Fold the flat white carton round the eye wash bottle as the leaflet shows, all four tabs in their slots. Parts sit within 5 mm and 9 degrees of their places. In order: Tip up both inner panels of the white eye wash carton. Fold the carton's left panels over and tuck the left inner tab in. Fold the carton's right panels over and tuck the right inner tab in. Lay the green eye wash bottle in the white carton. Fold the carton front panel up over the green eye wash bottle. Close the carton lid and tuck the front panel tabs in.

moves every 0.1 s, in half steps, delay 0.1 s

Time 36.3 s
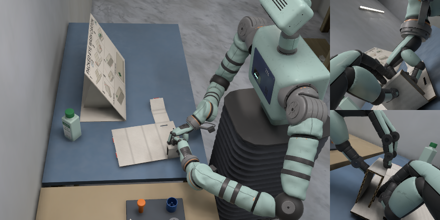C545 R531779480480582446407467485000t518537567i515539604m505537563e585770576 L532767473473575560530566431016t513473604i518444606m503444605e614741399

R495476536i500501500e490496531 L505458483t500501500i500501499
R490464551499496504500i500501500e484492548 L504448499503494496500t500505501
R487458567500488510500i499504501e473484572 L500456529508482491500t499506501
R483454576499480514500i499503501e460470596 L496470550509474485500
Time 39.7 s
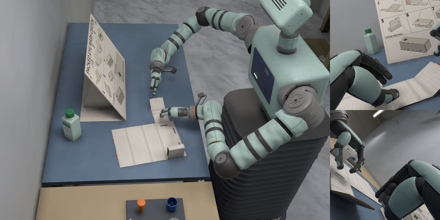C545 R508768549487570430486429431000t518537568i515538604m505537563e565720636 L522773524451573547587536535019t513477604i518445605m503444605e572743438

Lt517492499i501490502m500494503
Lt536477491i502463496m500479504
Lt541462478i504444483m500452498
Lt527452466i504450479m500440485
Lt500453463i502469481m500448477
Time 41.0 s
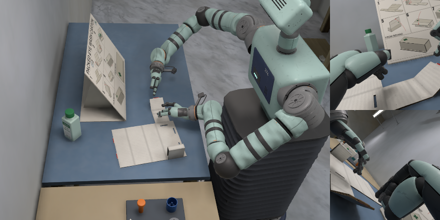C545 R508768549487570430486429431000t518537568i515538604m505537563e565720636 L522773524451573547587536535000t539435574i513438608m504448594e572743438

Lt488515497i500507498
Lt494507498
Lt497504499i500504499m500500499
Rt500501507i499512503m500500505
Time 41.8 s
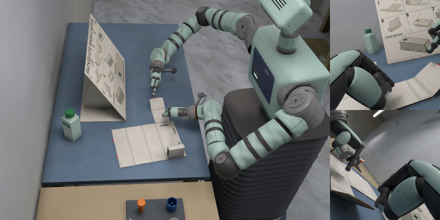C545 R508768549487570430486429431021t515523599i514567608m504547592e565720636 L522773524451573547587536535000t518463568i514460605m505463563e572743438

Rt499477500i502516496
Rt500491498i502509498m500515500
hold
hold
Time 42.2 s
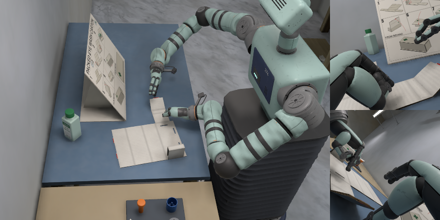C545 R508768549487570430486429431080t513491604i517585605m503584606e565720636 L522773524451573547587536535000t518463568i514459605m505463563e572743438

hold
hold
hold
R504498491 L502516498500498500500
R504500482500498500500 L500534498
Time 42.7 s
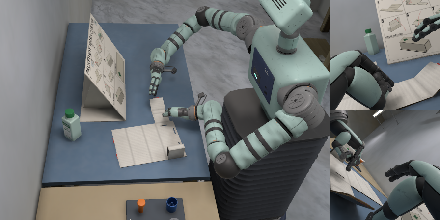C545 R508768549487570430486429431080t513490603i518589604m504589606e565721636 L522774524451573547586536535000t518463568i514459605m505463563e573744438

R504502480 L500532498500498500500
R504502480502498500500 L502522498
R506502481 L502512498
R507502477500498500500 L502508498
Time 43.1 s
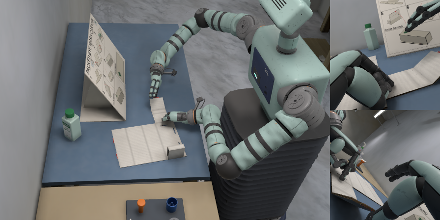C545 R509769545488571430488429431080t513490603i518589604m504589606e564722634 L522780524450573546586536536000t518463568i514459605m505463563e575747439

R509500467 L502508498i500501500
R511498455
R511496455 Li500503499
R510494459
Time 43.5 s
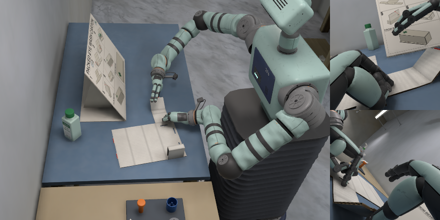C545 R511770539488570430488429431080t513489603i518589604m504589606e562724632 L522780524450573546586537536000t518463568i514458605m505463563e575747439

R510486469
R509478475 Li500504499
R507478475
R508482471
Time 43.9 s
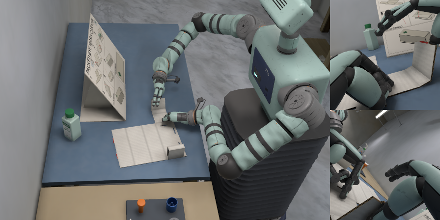C545 R512768532488571430488429431080t512487602i518589604m504589606e560725630 L522780524450573546586537536000t518463568i514458605m505463563e575747439

R510488469t502504501
R510494469
R507498473t502505502
R507500477t502504501
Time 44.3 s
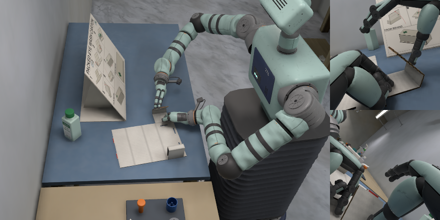C545 R514765525488571430488429430080t512489603i518589604m504589606e558725628 L522780524450573546586537536000t518463568i514459605m505463563e575747439

R502500492t502503501
R498496510
R495494525
R491496535t501500500 L502506498
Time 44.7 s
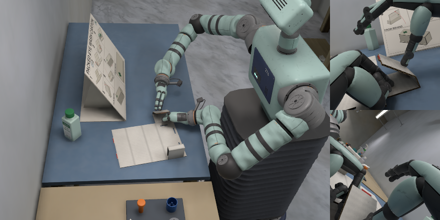C545 R514765525488571430488429430080t513491604i518589604m504589606e558725628 L522780524450573546586537536000t518463568i514459605m505463563e575747439

R491500535 L502496498
R492506529t500499499 L504484493498500498500
R496512522t499498499 L509480463495500497500i500502499
R499516514 L518482432491502494500i500499500e502470439
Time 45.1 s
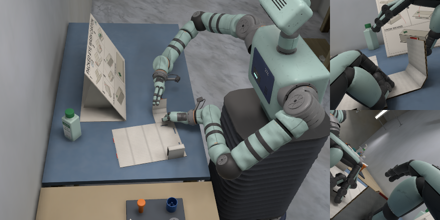C545 R512767533488570430488429431080t514492603i518589604m504589606e561724631 L522779522451574545586536536000t518463568i515462604m505463563e574745436

R501516506t499498500 L520488418487504493500e506464428
R502512498 L519494416487504493500i499496501e514466427
R504508493 L519498416487502493500e518466430
R504504489 L517498424487502493500
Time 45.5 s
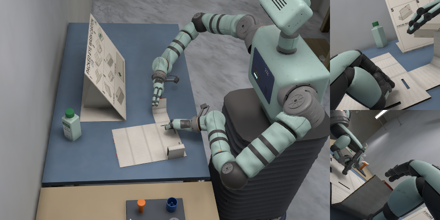C545 R512770534488570430488429431080t513489603i518589604m504589606e561726630 L526777505455580539589535530000t518463568i515462604m505463563e577737420

R505502485 L511508453i500499501
R508498481 L505518485
R508496479 L502516498
R508494479 L502510500i500499500
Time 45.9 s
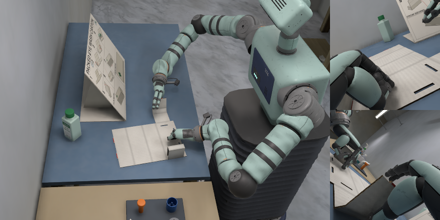C545 R513771531488570430488429431080t513489603i518589604m504589606e561727629 L528780496458583536590534528000t518463568i515461604m505463563e580736415

R505482483 L502508500
R505468485
R505464483
R506464479t501502501 Li499497501
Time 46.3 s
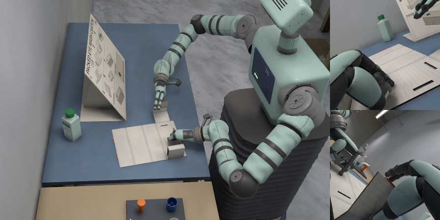C545 R514766527488571430488429431080t512488603i518589604m504589606e559725628 L528780496457583536590534528000t518463568i515459604m505463563e580736415

R507468473
R508472469
R509478467t502503501 Li499498501
R509482465t502504501
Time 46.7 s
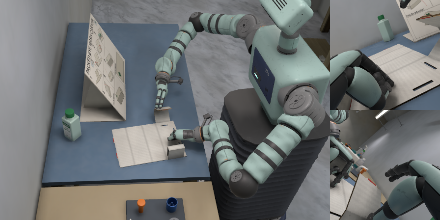C545 R515761522488571430488429430080t512488603i518589604m504589606e557723628 L529780496457583536590534528000t518463568i514459605m505463563e580736415

R511486465 Li499500500
R507492473t502507502i500493501m500498499 Li500502499
R499500504t501511502i500488501m500492500 Li500501499
R491506537t501513502i500485501m500489500 Li500502499
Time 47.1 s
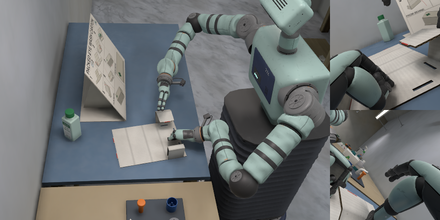C545 R517758516488571430488429430080t512490603i518588604m504589605e554723625 L528780496457583536590534528000t518463568i514460605m505463563e580736415

R490500549496496501500i500487500m500488500
R495492544496494501500t500508500i500487500m500488500 Li500501500
R498490540496492501500i500488500m500488500 Li500502500
R498492538496492501500t500502498i500488500m500488500
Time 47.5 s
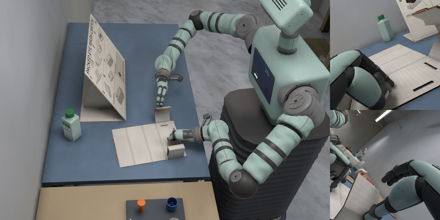C545 R515758526490569428490428431054t513505606i518569605m504574605e558720630 L528780496457583536590534528000t518463568i515460604m505463563e580736415

R496498540496492499500t500506499i500488500m500488500
R497504538496490499500t500511500i500495500m500488500 Li500500499
R497512536496490501500t500512500i500495500m500495500
R498518532496492501500t500511500i500498500m500495500
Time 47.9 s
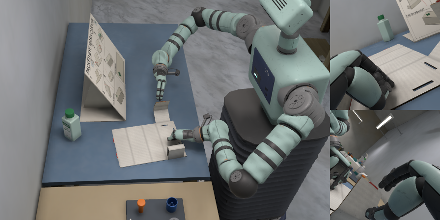C545 R515758533494567426495426433037t513510605i518557605m504561605e560719632 L528780496457583536590534528000t518463568i515461604m505463563e580736415

R499526524496492499500t500502500i500499500m500499500
R498532518496492499500t500507499i500493499m500494499 Li499499500
R500536512498492500500t500502500i500499500m500498500
R501538506498492502500t500505500
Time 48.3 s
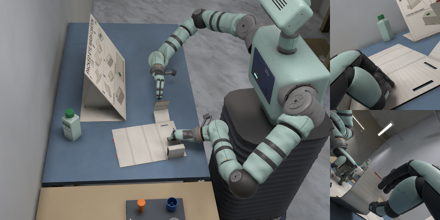C545 R514764540499564423499423436025t513518605i518555605m504557605e560722632 L528780496457583536590534528000t518463568i515461604m505463563e580736415

R501538504496492501500t500507499i500498499m500498499
R501536504496492499500t501516496i500491497m500495498
R502522500t500501500i500502500m499500500
hold
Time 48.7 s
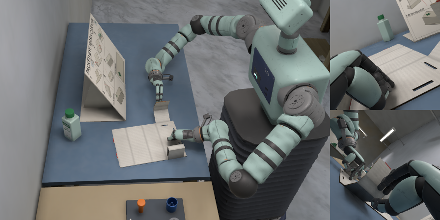C545 R514773541505562421503421439008t513530603i518548604m504552604e559728627 L528780496457583536590534528000t518463568i515461604m505463563e580736415

Rm500503501 Li499498500
hold
hold
hold
hold
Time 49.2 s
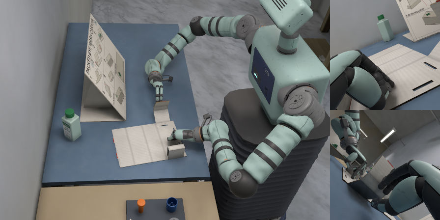C545 R514773541504562422503421438018t513524604i518555605m504555605e559728627 L528780496457583536590534528000t518463568i515461604m505463563e580736415

R498498500
Li499498501
hold
hold
R509504473
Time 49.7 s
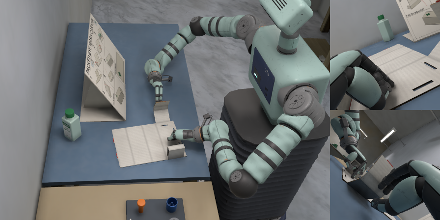C545 R514774541504562422503421438018t513524604i518555605m504555605e559728627 L528780496457583536590534528000t518463568i515460604m505463563e580736415

R516506450502500500500
R516488450506502501500
R514466458512502502500
R512458460516500501500
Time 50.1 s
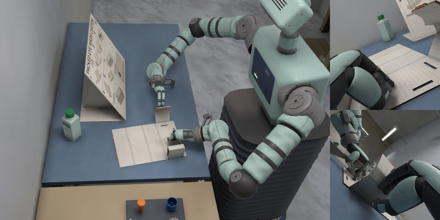C545 R517773532503564424503423436018t513524604i518555605m504555605e558730625 L528780496457583536590534528000t518463568i515460604m505463563e580736415

R510460459516500499500 Li499498501
R510468461516500501500i500501501
R509480465514500501500
R508494471
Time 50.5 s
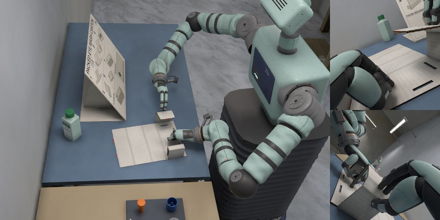C545 R519765524503574433503433426018t513524604i518555606m504555605e552720625 L528780496457583536590534528000t518463568i514460605m505463563e580736415

R507508477 Li499499500
R505516487496498499500 L500498500
R503520495494500501500 L497488504
R500518500494500501500i500499499 L487486522504500499500i499497501
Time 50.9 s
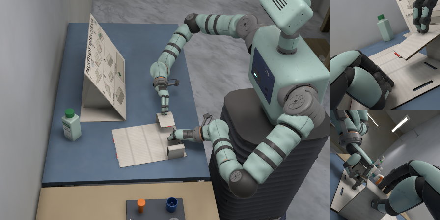C545 R520768520503573432504432427020t513524604i518556606m504557605e552724623 L528779497458583536590534528000t518463568i514459605m505463563e579736416

R501516504494500501500 L482490539506502501500i500501500
R501508506m499498500 L484494542504502501500
R501502506m499497500 L489496535502500500500
R501494506494500499500i500498500 L494498531
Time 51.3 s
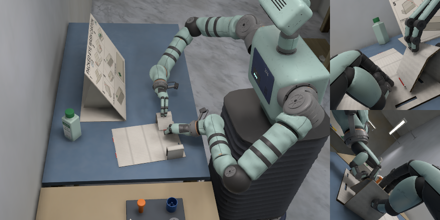C545 R520771521503571430504429429020t513523604i518556605m503556605e553727622 L524778504458582539590533528000t518463568i514459605m505463563e576737421

R501490506488500500500 L494500529
R501492504482500498500i500499500 L495500527
R502496500478500498500i500501500 L495498525
R503496496482500500500t500501500i500501500m501500499 L498498522
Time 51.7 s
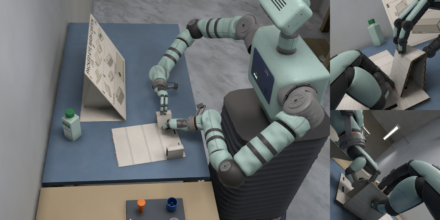C545 R519769522504561421503421439019t513522605i518554605m503554605e556732622 L522779511458582538590533529000t518463568i514460605m505463563e573739428

R504496493488500500500 L499498516
R504494493498500500500
R503494495508500502500t500504499
R503498495518500502500m500501500 L502498498
